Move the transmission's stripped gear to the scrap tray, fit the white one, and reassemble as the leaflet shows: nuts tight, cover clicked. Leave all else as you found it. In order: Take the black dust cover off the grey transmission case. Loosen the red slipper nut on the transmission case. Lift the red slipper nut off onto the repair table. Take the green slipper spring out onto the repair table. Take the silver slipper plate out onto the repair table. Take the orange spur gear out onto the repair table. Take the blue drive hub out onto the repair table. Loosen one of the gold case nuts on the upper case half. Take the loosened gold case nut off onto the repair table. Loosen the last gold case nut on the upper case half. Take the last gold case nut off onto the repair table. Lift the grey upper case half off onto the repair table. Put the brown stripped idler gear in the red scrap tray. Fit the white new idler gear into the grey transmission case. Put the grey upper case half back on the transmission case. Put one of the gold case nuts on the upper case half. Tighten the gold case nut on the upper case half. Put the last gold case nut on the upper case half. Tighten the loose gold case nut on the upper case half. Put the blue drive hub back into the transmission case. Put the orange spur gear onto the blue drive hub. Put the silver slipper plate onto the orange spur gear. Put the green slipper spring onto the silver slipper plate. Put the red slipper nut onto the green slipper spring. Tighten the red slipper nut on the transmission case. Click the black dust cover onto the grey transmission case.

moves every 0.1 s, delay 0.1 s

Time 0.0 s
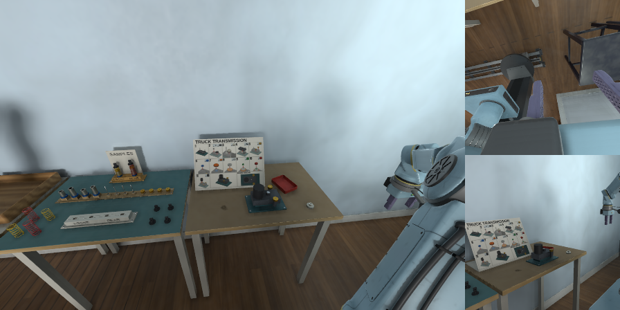C530 R638614355500600500599500511072e589538295

hold
R496500502500499500500
R490500505500498500500
R479501511500497500500
R467502517500494500500
R455502522500492500500
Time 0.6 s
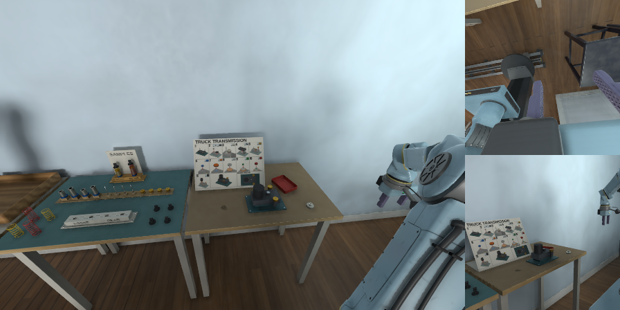C530 R630614360500600500599500517072e585537296

R446502526500491500500
R443503528500490500500
R442503529500490500500
R442504528500490500500
R442504528500490500500
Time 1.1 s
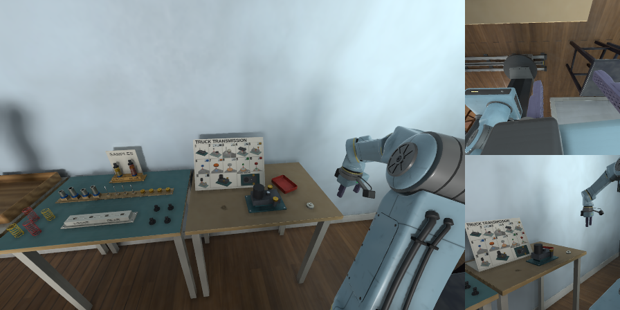C530 R599616374500600500594500534072e575535302

R442505528500489500500
R443505527500489500500
R443505527500490501500e489507520
R443506527500490501500e489509522
R443507527500490500500e486510524
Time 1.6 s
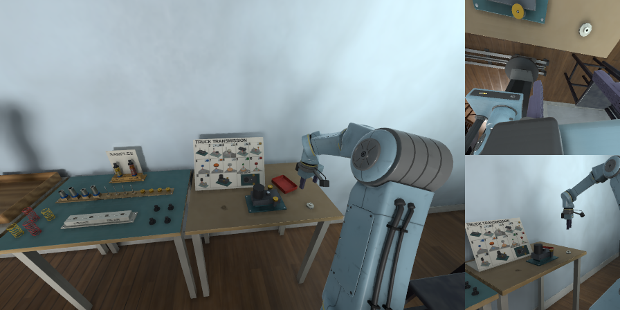C530 R568619389500600500585500552072e567538313

R443507526500490500500
R444508525500490500500
R444510525501490500500
R447512524501491500500
R452514522500491500500
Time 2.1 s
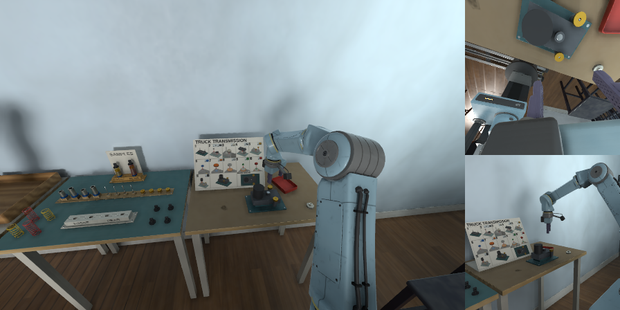C530 R538624402500600500574500567072e557546328

R462516518500493501500
R475516511500495501500
R488512505
R496509502
R500506501
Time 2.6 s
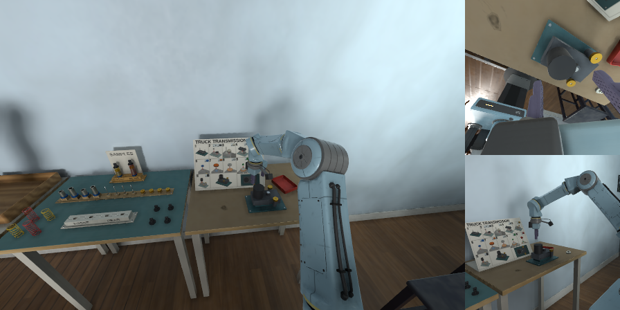C530 R525631408500600500568500573072e551552336

R501503500
R500502500
hold
hold
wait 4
R505506497
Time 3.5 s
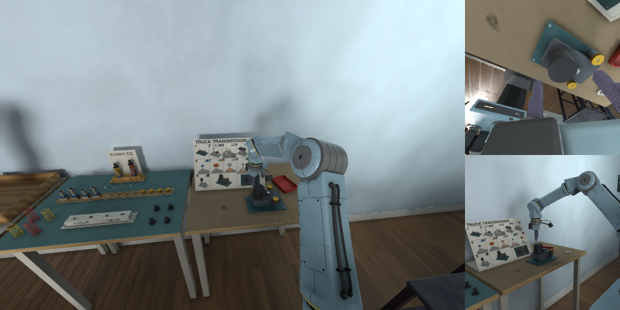C530 R526632408500600500569500573072e551553336

R509513495501499499500
R507521496
R501526499500500500500
R500528500
R500525500
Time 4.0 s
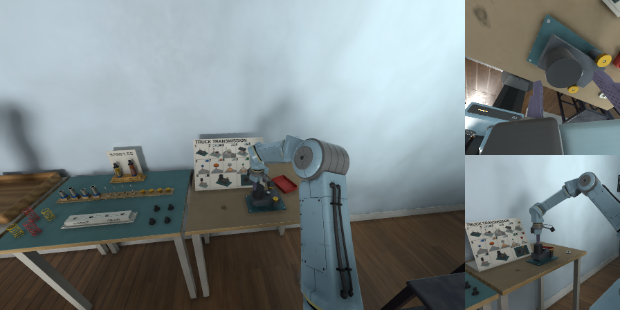C530 R528642407500600500568500573072e553555338

R501517501
R502511502500500500460
R503504502500500500460
R502501502500500500460e504503501
R501500501500500500460
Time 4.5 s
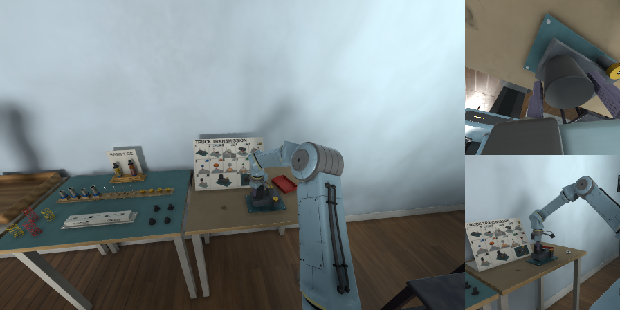C530 R529649407500600500568500573056e554558341

R500500500500500500490
R500500500500500500490
R500500500500500500490
hold
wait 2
R500494500
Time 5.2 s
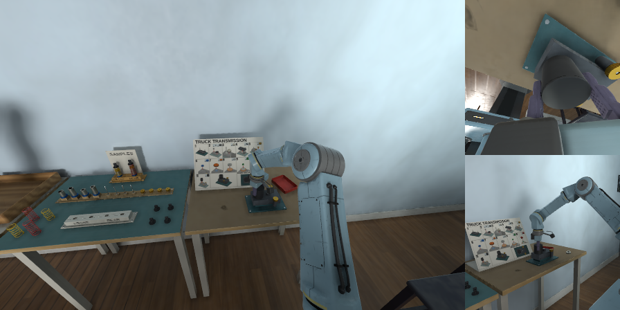C530 R529648407500600500568500573056e554558341

R500486500
R499475500
R500467500
R501462500500501500500
R503461501500504500500
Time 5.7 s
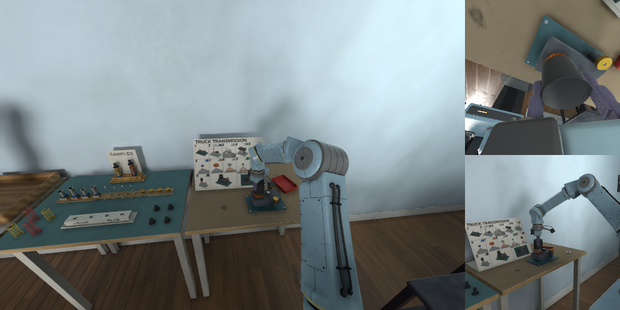C530 R529634408500600500569500573056e553553336

R508469504500514500500
R516480507500526500500
R526495511500538500500
R533506513500547500500
R537516515500550500500e508513512
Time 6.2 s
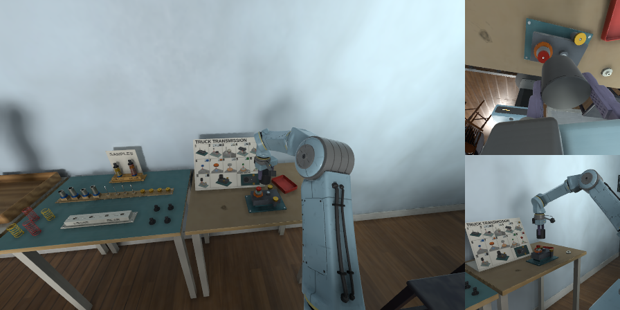C530 R538626411500600500594500535056e553552335

R540522516500551500500
R543528516500552500500
R544532515500552500500
R547536514500552500500
R547539512500549500500
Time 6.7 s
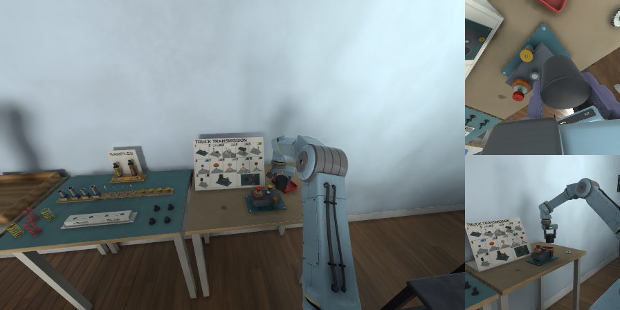C530 R560640419500600500581500442056e558563344

R542540509500543500500
R535539507500535500500
R523533504500523500500
R512526502500513499500
R505517500501506499500
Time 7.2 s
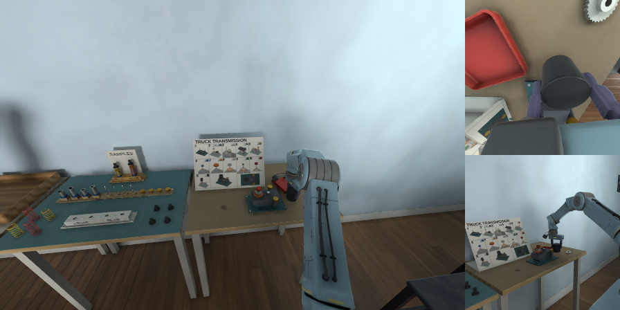C530 R578660423500600499530499405056e563576351

R501510500
R500505500
R499503500
hold
hold
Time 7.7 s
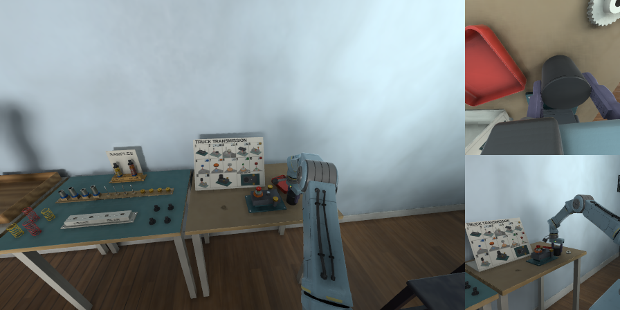C530 R579663424500600500527500404056e563577352

R500502500500500500510
R500502500500500500507
hold
hold
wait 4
R499496501500500500507
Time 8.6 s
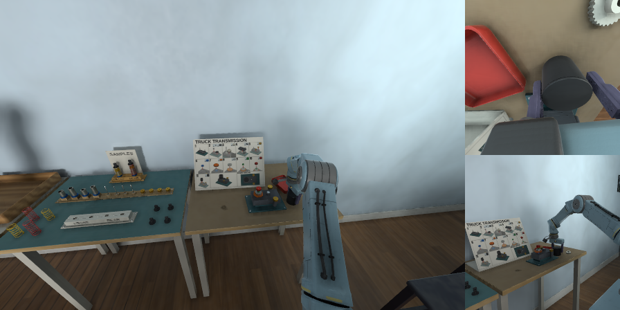C530 R579664424500600500527500404063e564577352

R499489504
R499478504
R499468502
R497459500500507500500e498483491
R491455499500518500500
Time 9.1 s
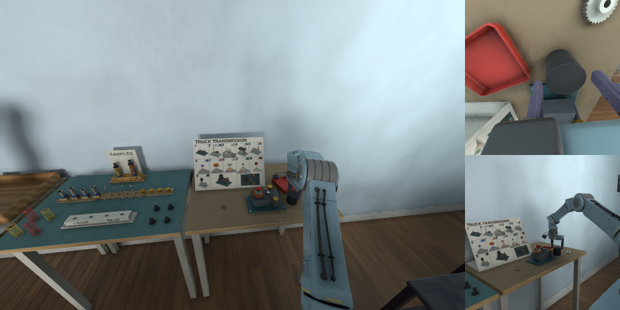C530 R579653425501600500526500403070e562572349

R484456496500531500467
R477462494500542501500
R474470492500548501500
R471478490500550500500
R469485488500549500500
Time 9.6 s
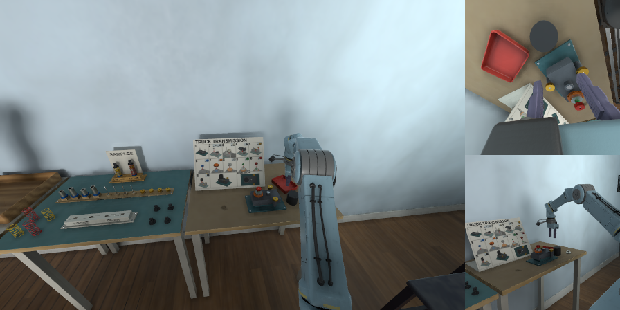C530 R566632421500600500449500414037e550561343

R469491487500548500500
R468494487500547500500
R465499488500547501500
R463505489500547501500
R465514490500543500500e470498494
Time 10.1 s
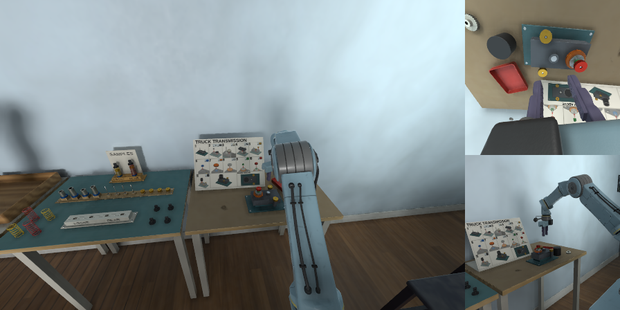C530 R550630415499600501403500477037e532555338

R468524491500538500500e473503498
R477529494500527500500e476508502
R488529497500513500500e481512506
R496523499500504500500e488511507
R498515501500501500463
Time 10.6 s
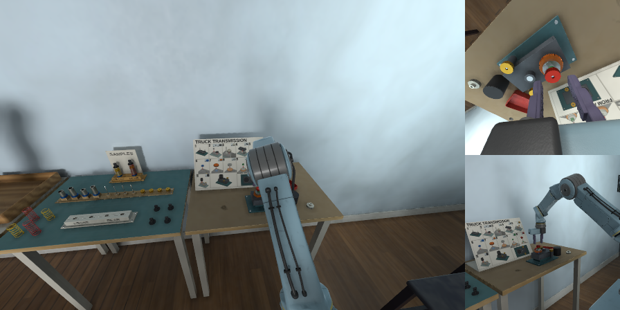C530 R538642412500600500404500527037e521559339

R497507501
R498503501
R498500500
R500500500
hold
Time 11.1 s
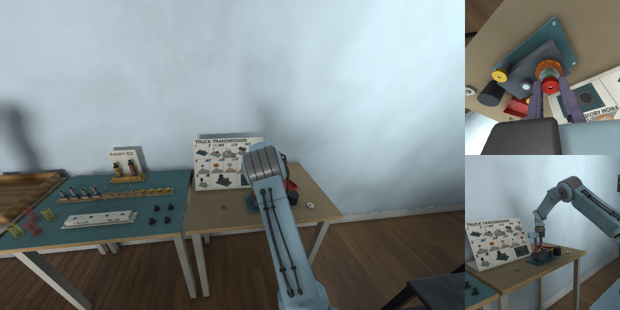C530 R536645412500600500404500527023e520560339

hold
R500500501500488500500
R500500503500474500500
R500500504500459500500
R500500505500447500500
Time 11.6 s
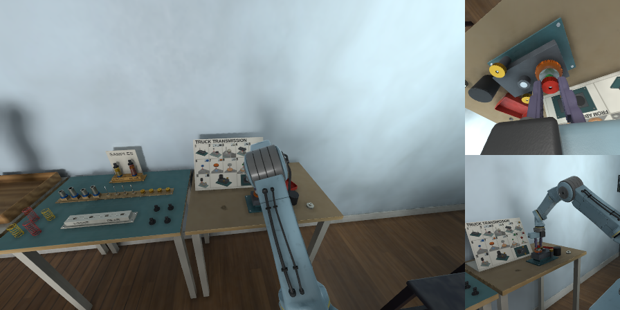C530 R536645413500600500400500502023e524559340

R498500506500441500500
R497500505500441500500
R496500504500441500500
R495500504500440500500
R495500502500441500500
